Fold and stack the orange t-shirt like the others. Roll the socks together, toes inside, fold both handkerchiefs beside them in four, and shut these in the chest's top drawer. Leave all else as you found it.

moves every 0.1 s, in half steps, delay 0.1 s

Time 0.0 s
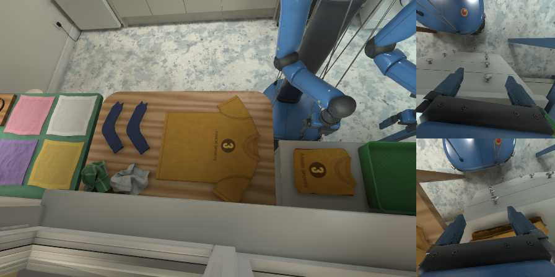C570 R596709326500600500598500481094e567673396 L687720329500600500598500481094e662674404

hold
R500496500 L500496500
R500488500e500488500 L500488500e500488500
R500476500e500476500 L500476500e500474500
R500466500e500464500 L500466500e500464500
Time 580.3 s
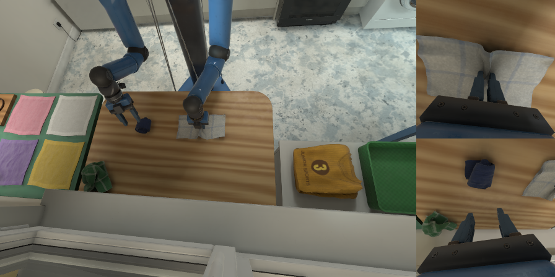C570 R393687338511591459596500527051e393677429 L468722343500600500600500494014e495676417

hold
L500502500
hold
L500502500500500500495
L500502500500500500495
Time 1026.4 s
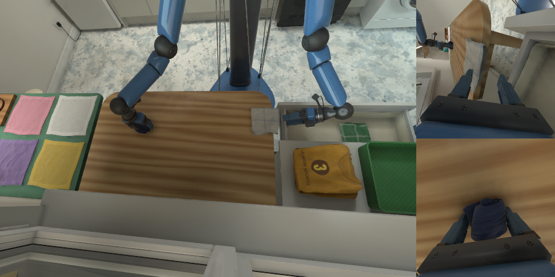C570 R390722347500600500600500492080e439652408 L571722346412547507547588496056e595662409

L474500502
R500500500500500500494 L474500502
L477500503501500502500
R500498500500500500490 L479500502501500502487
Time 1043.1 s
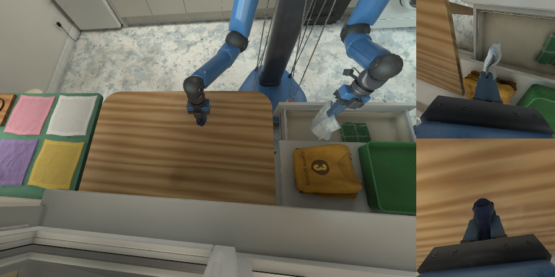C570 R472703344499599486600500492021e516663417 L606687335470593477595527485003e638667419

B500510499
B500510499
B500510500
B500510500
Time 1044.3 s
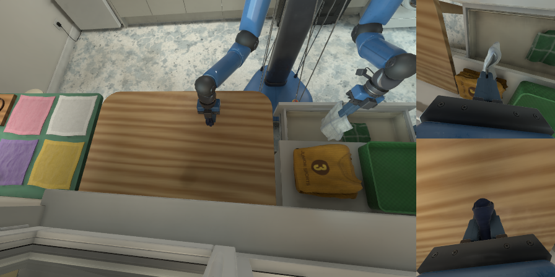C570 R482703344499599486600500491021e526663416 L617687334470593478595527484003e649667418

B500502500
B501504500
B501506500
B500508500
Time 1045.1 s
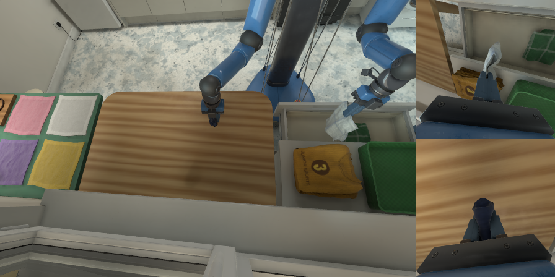C570 R487703343499599486600500491021e531663416 L621687334470593478595527484003e654667417

B500504500
hold
hold
hold
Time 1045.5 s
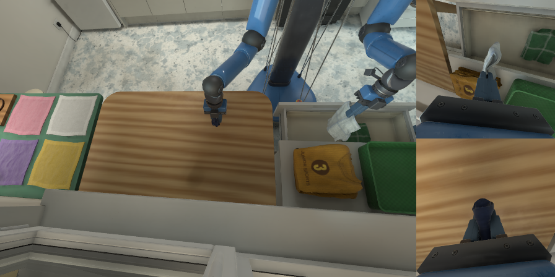C570 R489703343499599486600500491021e533663416 L623687333470593478595527484003e655667417

hold
hold
hold
hold
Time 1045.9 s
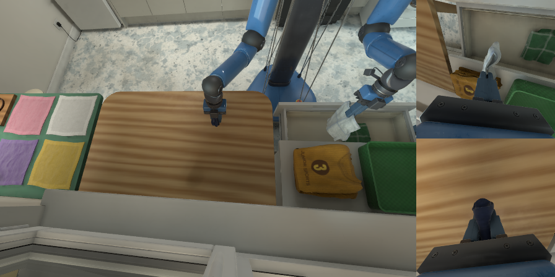C570 R489703343499599486600500491021e533663416 L623687333470593478595527484003e655667417

hold
hold
hold
hold
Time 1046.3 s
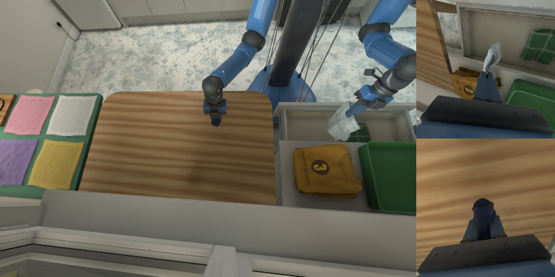C570 R489703343499599486600500491021e533663416 L623687333470593478595527484003e655667417

hold
R506500499 L495506503
R512500501 L488512506502500499500
R519500502 L480518510503500496500
R522500500 L476524510504498495500
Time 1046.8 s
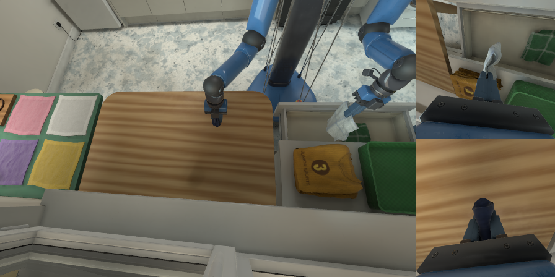C570 R490704343499599486600500491021e533663416 L622689334471593478595526485003e655667418

R527500500 L471530513505498497500
R531500500 L465534516505498497500
R534500501500498500500 L464536516506498495500
R534500501 L464538516506498495500
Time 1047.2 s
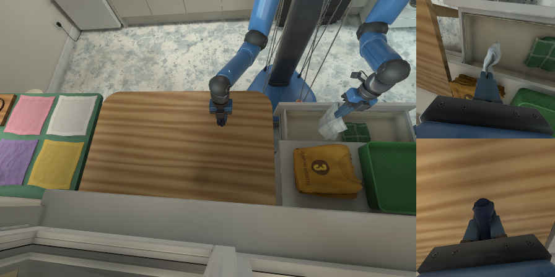C570 R496704343499599486600500491021e536664418 L615695337474595481596524487003e654668419

R534500501 L465538516506498495500
R534502501 L467538515507500496500
R531502500 L470536511504500500500
R527500500 L475536508504500503500
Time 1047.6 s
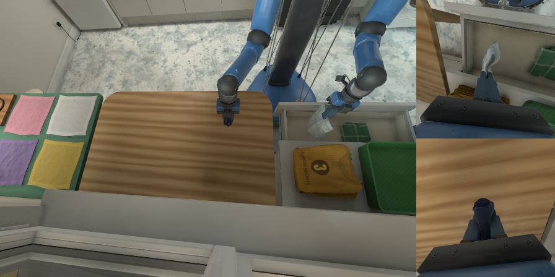C570 R503704343499599486600500492021e539665420 L608704340478596486597521489003e652667419

R525500501 L481536507505500504500
R523500502 L485534506504500507500
R522500500 L484534504504502507500
R522500500 L486536503503502505500
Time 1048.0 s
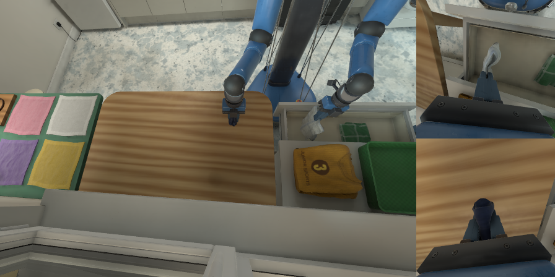C570 R509704343499599486600500492021e542666421 L603712342474596489596524490003e652668420

R522500500 L490534503503500505500
R522500500 L496532502504500507500
R525500501 L504528500504500507500
R525502501 L514526497502502508500
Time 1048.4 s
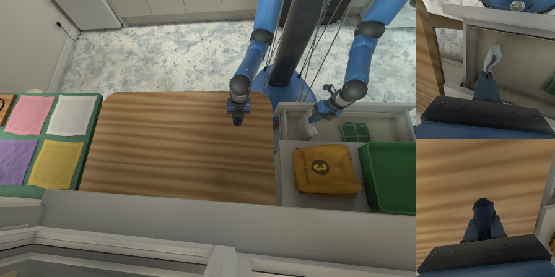C570 R514704343499599486600500492021e543666422 L601720342470595492595529490003e652668420

R527502500 L523524497503502510500
R527500500 L528522497503500510500
R527498500 L529522496501500511500
R528500501 L529522494500500509500
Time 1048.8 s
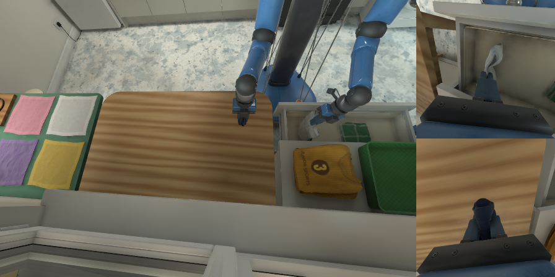C570 R520705343499599486600500492021e545667424 L605725342463593494593536490003e654668420

R530502501 L529522494502500508500
R529502499 L529522494502502508500
R527500500 L531522495500502509500
R528500501 L531520495501500511500
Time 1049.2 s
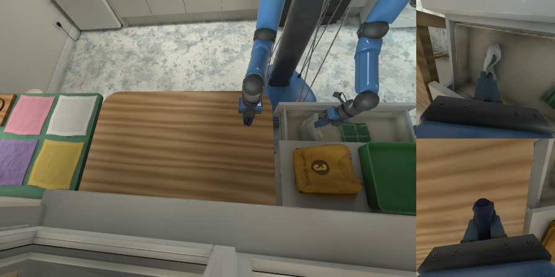C570 R526705342499599487600500492021e547667425 L611730340457590496590543489003e656668420

R530500501 L529520496501500511500
R529500499 L529520494500500509500
R527500500 L529520494500500509500
R527500500 L529520494500502509500
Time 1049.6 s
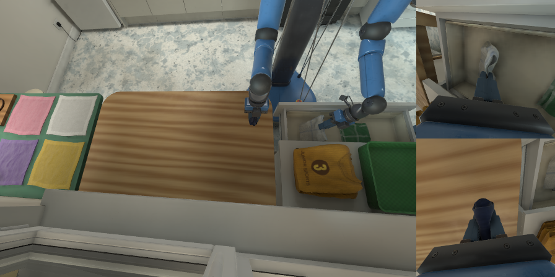C570 R532705342499599486600500492021e548667426 L618735339450586496586550489003e657668419

R527502500 L529520496500502509500
R525502501 L528520497500500509500
R523500502 L527520495500500509500
R525500501 L527518495500500509500
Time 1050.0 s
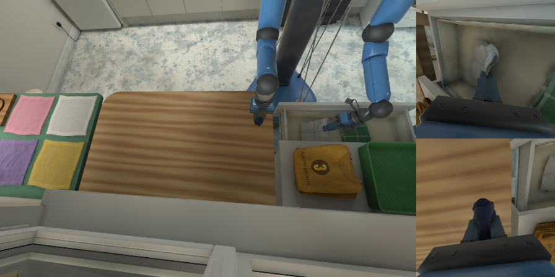C570 R538706342499599487600500492021e549668427 L624740338443582497582556489003e659667416

R525500501 L528518497502500508500
R524500499 L526518498502502508500
R522500500 L525518496500502509500
R522500500 L525518496500500509500
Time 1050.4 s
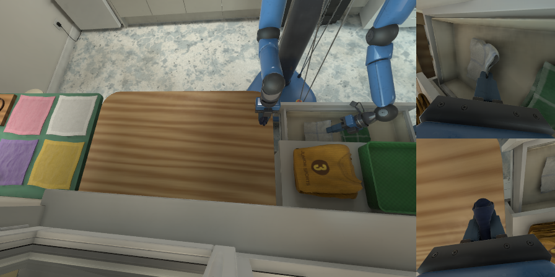C570 R543706342499599487600500492021e550668427 L630744337438578498578562489003e661666411

R521500501 L523516497501500506500
R521500501 L521516498501500506500
R518500500 L521514496501500506500
R515500499 L517512498501502506500
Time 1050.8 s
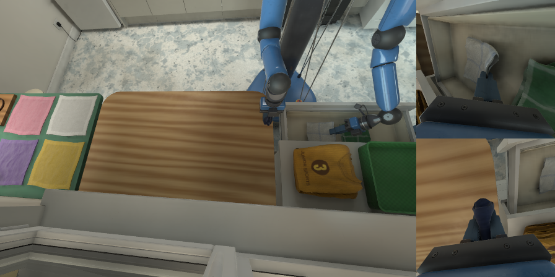C570 R548706342499599487600500492021e551668427 L635748336433574498574566489003e664664406

R515500499 L515508499501502506500
R513500500 L513508498500500504500
R509500500 L511506499499500503500
R505500502 L509504500
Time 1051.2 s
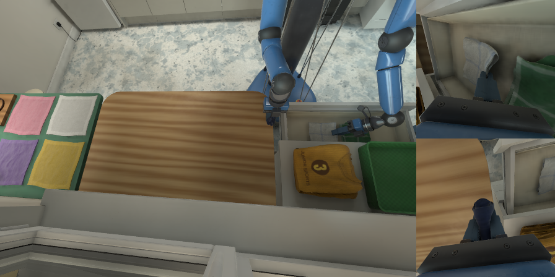C570 R551706342499599487600500492021e552668427 L639750336430571499571570489003e667662400

R503498501
L500500500
L500498500501500502500
hold
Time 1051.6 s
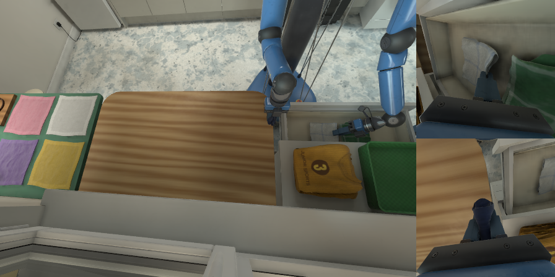C570 R552706342499599486600500492021e552668427 L640751336430571499571570488003e667661399

L500500500
hold
hold
L500498500500500500513
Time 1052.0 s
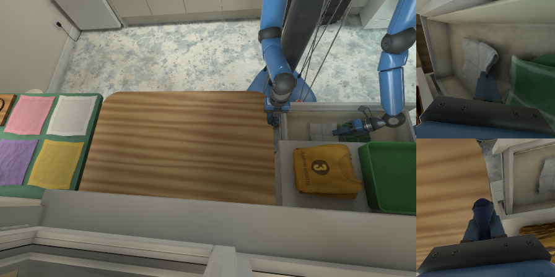C570 R552706342499599486600500492021e552668427 L640751336429570500570571489003e668661398

hold
hold
hold
hold
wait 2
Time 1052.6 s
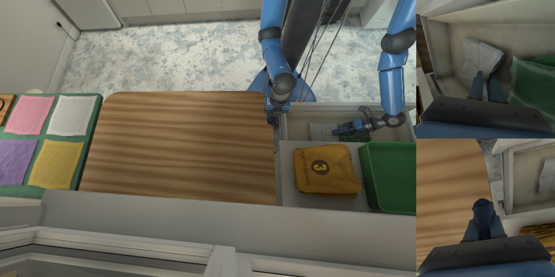C570 R552706342499599486600500492021e552668427 L640751336429570500570571489016e668661398

hold
R504500500 L502500499
R509500500 L504500500499500498500
R511500499 L507498501
R513500500 L509498500501500497500
R521500501 L511496499500500496500
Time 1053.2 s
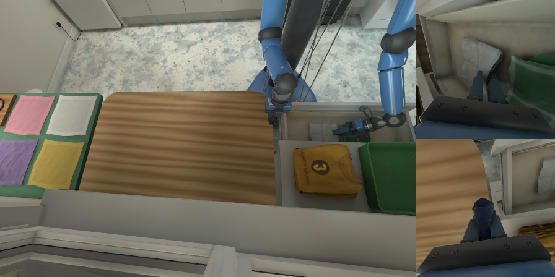C570 R554706342499599487600500492021e552668427 L641751336429571499570570488016e668661399

R527502500 L513494498499500494500
R535502498 L514494502499498494500
R541502497 L516492501499498494503
R546504499502500499500 L516488501500500491500
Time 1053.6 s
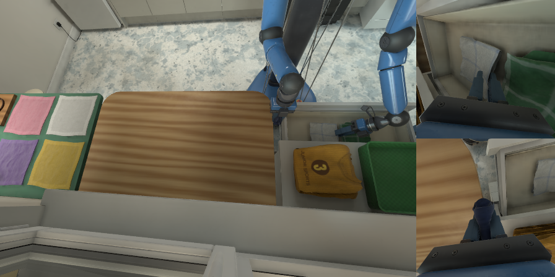C570 R559706342499599487600500492021e553668427 L643750335432574499573567489016e667662401

R551506499 L515484499500500491504
R555510497504500498500 L516480501496498488500
R557512498504500500500 L517474502494498488500
R557514498 L515468503493498486500
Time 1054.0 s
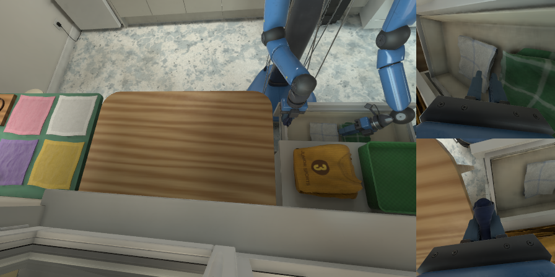C570 R570708341499599488600500492021e556667424 L647746335438579497578561488020e666664407

R558516499504500498500 L515466503494498483503
R560518498 L516466505494498485500
R557520498504500498500 L518466504493498486500
R550524497 L520466503493498486500
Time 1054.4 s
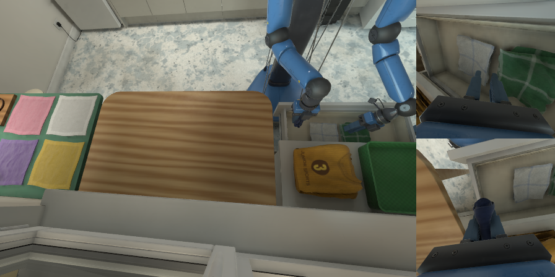C570 R583712340499600491600500492021e559666421 L651739336448585492585551487023e664667416

R544530498504500500500 L519466506493498486503
R533538499 L522466507494498488500
R521546498502500499500 L522468509492498488500
R513552498502498499500 L525468510492498488500
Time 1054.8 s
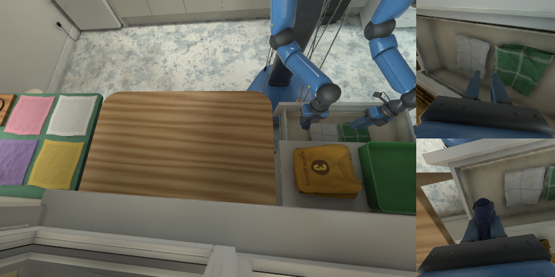C570 R593719339499600494600500492021e563664417 L655731337457589486590541486026e662668423

R508554498 L526470511493498490503
R506556499502500499500 L525470510493498490500
R504556500 L524472508493498490500
R504550500502500499500 L522474507493498490500
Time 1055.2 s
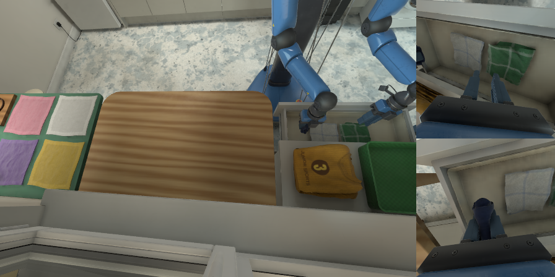C570 R595731339499600495600500493021e564663415 L661724339465591480593533485029e661669429

R504546500502500499500 L518480509494498492500
R504540498502500499500 L514486506495498494500
R502536499 L511490503498498496503
R499532498502500499500 L506494504499500498500
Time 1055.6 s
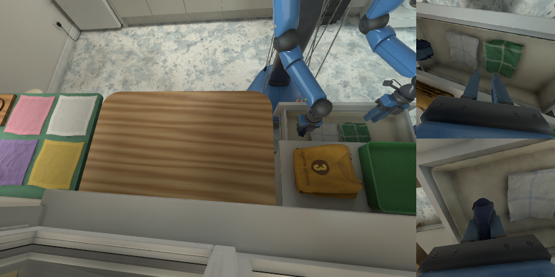C570 R596742339500600497600500493021e566662412 L665720341471592475595526485029e660669433

R500532500 L505496502497500499504
R500530500502500499500 L505498502
R500526500 L505496502498500496505
R500524500503500501500 L504496503498500496500
